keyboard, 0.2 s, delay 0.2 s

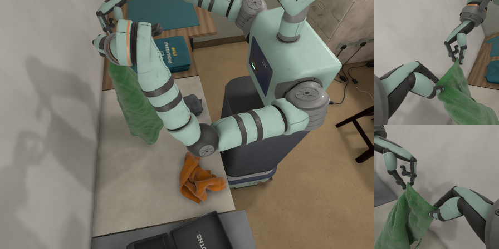R -233 363 523, 2 89 -46, -88 -20 -42, 0, tips 12 32 105, 14 43 106, 5 38 53. L -215 356 424, -17 91 38, 86 33 -39, 0, tips 13 -33 103, 14 -45 104, 6 -38 53. Base. Camera 1648, -4 86 51, 100 5 0

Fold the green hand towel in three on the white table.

R> a3 r2 w1 e2 j1 L> a3 i1 q4
